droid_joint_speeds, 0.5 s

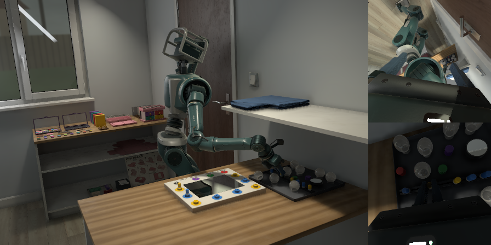R joints -17 45 39 81 -104 70 -55, 371 -598 42, 60 18 -78, 29 -96 1, 12. L joints 153 -6 76 125 20 104 126, 101 362 418, 14 -57 -81, 84 -37 40, 110. Torso joints 381. Base. Camera -273 -1961 618, 14 97 -21, 99 -15 -6

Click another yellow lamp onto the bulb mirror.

[-0.49, -0.33, 0.70, 0.57, -0.21, 0.08, 0.55, 1.00, 0.00, 0.00, 0.00, 0.00, 0.00, 0.00, 0.00, 0.00, 0.000, 0.000, 0.000, 0.000]
